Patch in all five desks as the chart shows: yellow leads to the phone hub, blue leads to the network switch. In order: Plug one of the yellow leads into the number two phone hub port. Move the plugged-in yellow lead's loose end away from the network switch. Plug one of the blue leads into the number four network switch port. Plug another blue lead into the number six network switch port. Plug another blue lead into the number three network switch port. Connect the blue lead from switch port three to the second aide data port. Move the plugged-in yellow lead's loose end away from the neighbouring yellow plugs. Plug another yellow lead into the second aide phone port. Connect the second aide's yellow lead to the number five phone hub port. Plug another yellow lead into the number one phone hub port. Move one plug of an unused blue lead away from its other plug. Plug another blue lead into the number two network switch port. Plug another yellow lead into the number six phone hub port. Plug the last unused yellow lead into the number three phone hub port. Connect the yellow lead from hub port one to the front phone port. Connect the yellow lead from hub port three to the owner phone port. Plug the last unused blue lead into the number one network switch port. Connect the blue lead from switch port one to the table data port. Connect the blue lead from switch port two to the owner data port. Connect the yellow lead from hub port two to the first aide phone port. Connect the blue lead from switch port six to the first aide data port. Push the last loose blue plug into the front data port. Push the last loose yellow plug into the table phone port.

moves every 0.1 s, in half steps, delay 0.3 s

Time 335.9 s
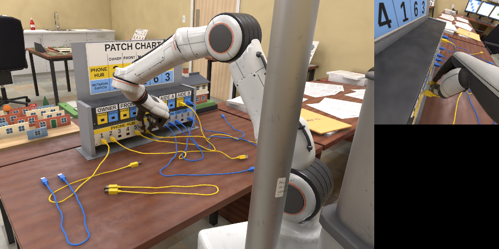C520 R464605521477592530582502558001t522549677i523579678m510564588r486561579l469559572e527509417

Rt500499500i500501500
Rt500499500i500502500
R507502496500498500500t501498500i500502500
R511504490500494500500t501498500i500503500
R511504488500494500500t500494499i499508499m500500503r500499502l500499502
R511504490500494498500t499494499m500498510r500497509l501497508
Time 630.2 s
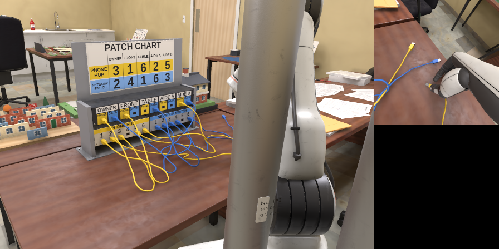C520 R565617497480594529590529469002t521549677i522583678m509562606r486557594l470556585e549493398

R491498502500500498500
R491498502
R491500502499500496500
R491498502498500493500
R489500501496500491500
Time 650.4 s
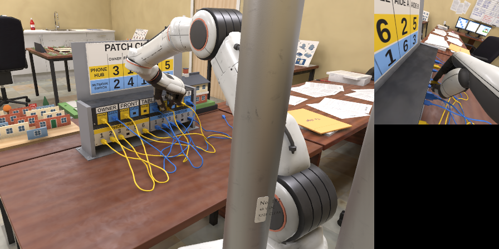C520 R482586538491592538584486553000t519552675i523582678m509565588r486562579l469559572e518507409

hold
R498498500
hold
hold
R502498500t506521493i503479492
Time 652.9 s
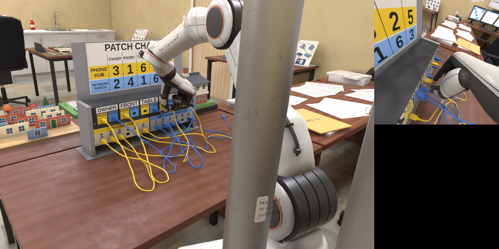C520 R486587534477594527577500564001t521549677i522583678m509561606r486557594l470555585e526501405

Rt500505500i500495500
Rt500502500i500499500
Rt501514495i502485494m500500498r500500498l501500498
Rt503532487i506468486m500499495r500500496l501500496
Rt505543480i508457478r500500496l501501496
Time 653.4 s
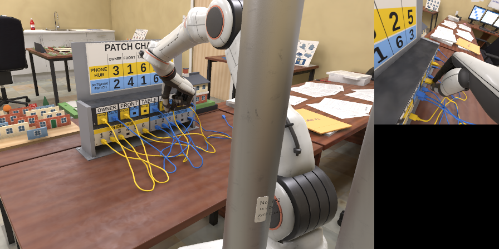C520 R486587534477594527577500564000t521553677i523579679m509561606r486557594l470555585e526501405

Rm500500495r500500496l501501496
R496498499i508459479m500500495r500500496l501501496
R492500498r500500496
R490498500m500500496r500501496l500501497
R489496501m500500496r500501496l500501497
R489496503
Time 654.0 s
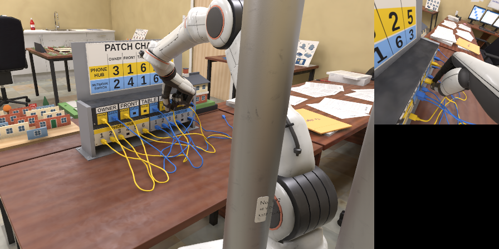C520 R486587534477594527577500564000t522555677i523576678m509561598r486557588l470557578e526501405

R486498507m500500496r499501496l500501497
R485498509
R484496508m500501497r499501497l500501498
R481496510
R483500510m500502498r500502498l500501499
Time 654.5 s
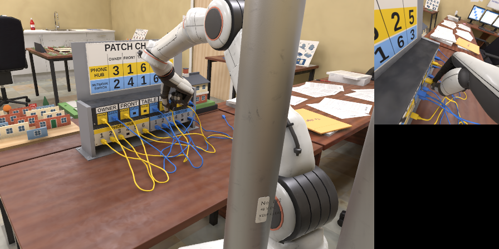C520 R485586534478594527578500563000t520556676i523577679m509561592r486559581l469558574e525502406

R481498510
R479498511
hold
hold
R491502504t507540481r499501500
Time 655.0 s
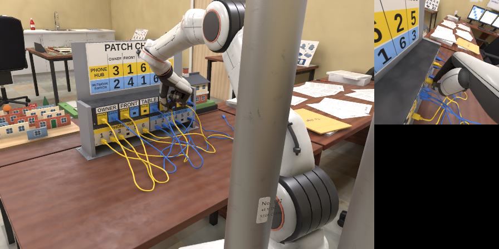C520 R484586535478594527578500562000t519556676i523578679m509564589r486560579l469560572e524503407

R499502498t506527488i506471486m500500503r500499502l501499502
R501502496t503500498i501499497m500500506r500498509l501498505
R497498497t502481501i498519500m500497511r500498508l502495509
R490486500t501478501i498520499m499498512l501497509
R489472501t500479501i498520500r500500503
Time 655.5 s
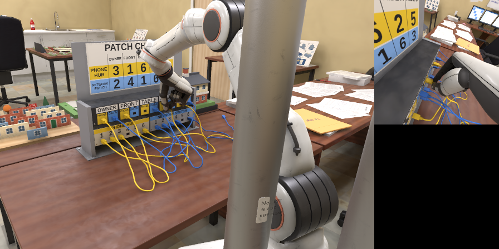C520 R484586535478594527577500563000t520556676i523579678m509563592r486559582l469558574e524502406

R505462489t500492500i500507500m499500503r500500503l500501504
R522458470t500496500i500501500m500501502r500500503l500500502
R541460452t500501500i500497500r500500503
R551470443
R546482446m500500501r500499502
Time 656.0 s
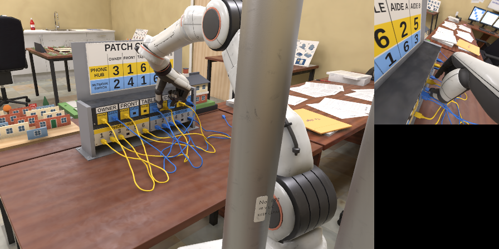C520 R483580533477593527577500564025t521534676i522600678m509561604r486558590l470556584e526499402

R538492454
R527498467
R517500480r500500501
R511498488
R505498495
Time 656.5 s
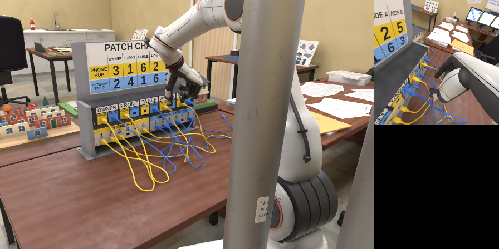C520 R494575520477593528577500564023t521536676i522597678m509562605r486557593l469555585e534491389

hold
hold
B501498500
B505492500
B510482500
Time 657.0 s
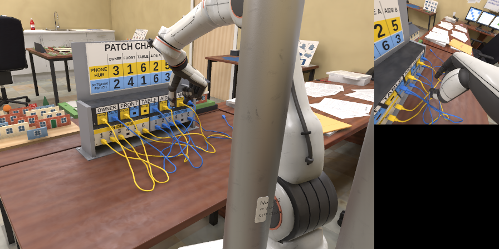C520 R496575518477593527577500564023t521536676i522597678m509562605r486557594l469555585e535491388

B516473500
B521465500
B525458500
B528452500
B531448500
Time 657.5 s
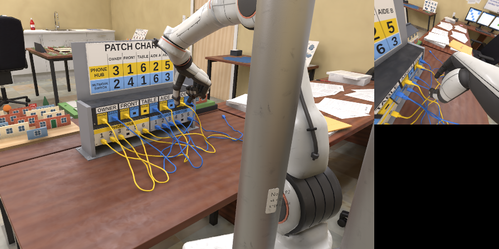C520 R503575526477593527577500564023t521536676i522597678m509562605r486557594l469555585e544491397

B533445500
B534443500
B533443500
B533444500
B531448500
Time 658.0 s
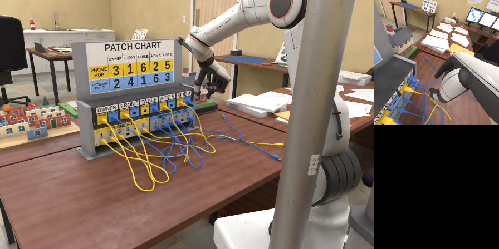C520 R528575552477594527577500564023t521536676i522597678m509562605r486557594l469555585e567491422

B528453500
B524459500
B521465500
B517472500
B511481500
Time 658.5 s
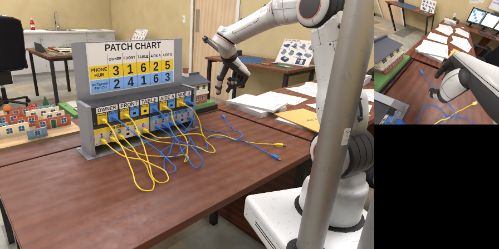C520 R550575575477594527577501564023t521536676i522597678m509562605r486557594l469555585e589491445

B505491500
hold
hold
hold
hold
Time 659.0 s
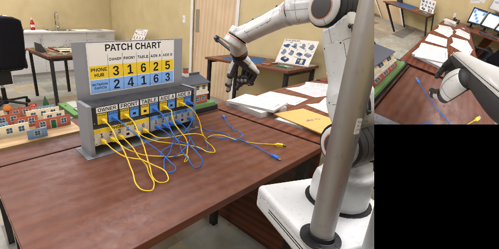C520 R557575583477593527577501564023t521536676i522597678m509562605r486557594l469555585e596491453

R502500500
R501512511
R500526525500502500500
R498544543497512497500
R495552554495522497500
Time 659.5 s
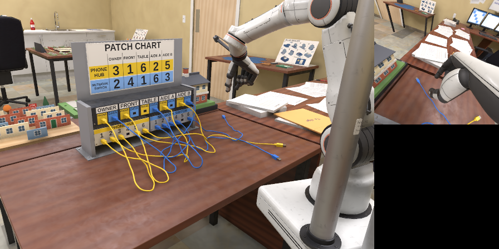C520 R557575583477593527577500564023t521536676i522597678m509562605r486557594l469555585e595491454

R492558556493530494500
R495554554493536494500
R494552548493536494500
R496546542493530496500
R496544540493528496500
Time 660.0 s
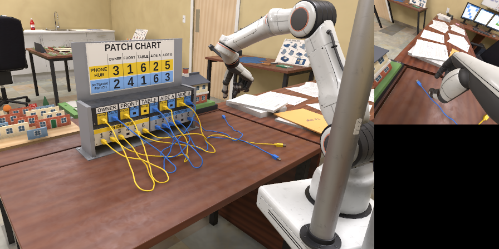C520 R556590598487596525589501545023t521536676i522597678m509562605r486557594l469555585e584505474

R497548536495526497500
R497558528494522499500
R499560520496516499500
R501550511498508500500
R501530502
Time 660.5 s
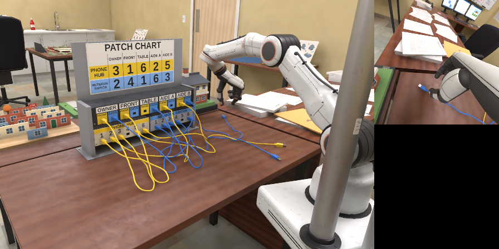C520 R555603607496598521598500522023t521536676i522597678m509562605r486557594l469555585e574531493

R502510499
hold
hold
hold
Rt500503500i500497500
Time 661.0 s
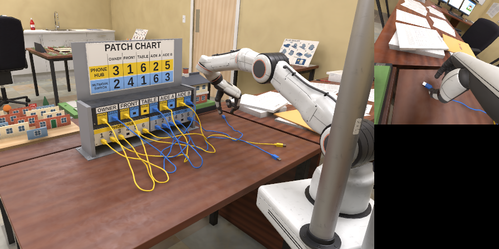C520 R554612609497598519599500516023t521536676i522597678m509562605r486557594l469555585e573538496

R500502502500504500500t500504500i500496500
R499506504500506500500t500504500
R497510505500506500500t501500500i499500500m500500499r500500499
R499508504502506500500t500499500i499500500l501500499
R500508502t500499500m500501500l501500500
R500506502500502500500i500499500m500500499l501500499
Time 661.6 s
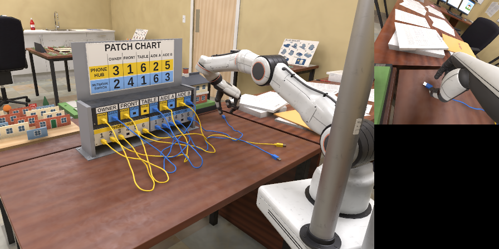C520 R554613610498598519599500513017t521539676i522594678m509562605r486557594l469555585e572543498

R500506500t500501500r500500499
R500508498m500500498
R502508499r500500499l500501499
R502508499r500500499
R502508499m500500502r500500501l500500501
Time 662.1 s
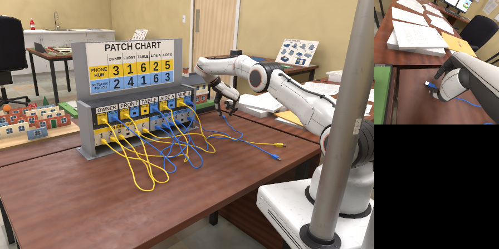C520 R553616611498598520599500510018t522539676i522594678m509562604r486557592l470555583e571547499

R502508499i500499500m500500501r500500501l500500501
R502508499r499500500
R502498499m500500499r500500499l500500499
hold
Rr500500499
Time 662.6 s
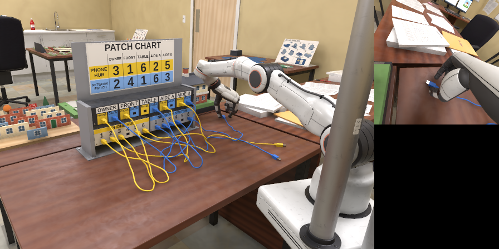C520 R553619611498598520599500510017t522539676i522594678m509562604r486557593l470556584e571547499

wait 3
R500502498
R500504498t500504499i500496499m500500499l501500499
Rt500509498i501492498m500500496r500501497l501501497
Rt501513497i502488497m500500495r500500496l501501496
Rm500500495r500500496
R502502499t500507499i500494499m500500496r500501496l501501497
R502502499500504500500t500504499i500496499m500500496r500501496l501501497
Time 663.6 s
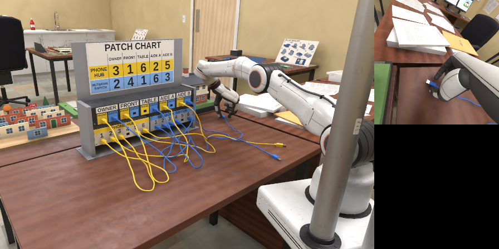C520 R553619611498598520599500511010t522544675i522588677m509562601r486558590l470556581e571547499

R503504497500506500500t500505499i500495499m500500496r500501496l500501497
R503506497t501506499i501494499m500500496r500501496l500501497
R502508499500502500500m500500496r500501496l500501497
R502510499t501507499m500501497l500501497
Rt501507499i501493498m499501497r499502498
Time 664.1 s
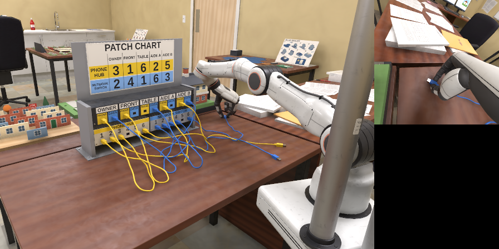C520 R553619611498598520600500508000t522550674i523582676m510562593r486558583l470558575e571550500

Ri501492498m499502498r499502498
Rt501508498
R503508497t501512497i501488496m500501500r500501500
R503500497t503523492i504477491m500500502r500500501l501500501
R502488499t504532487i506469486m500500501
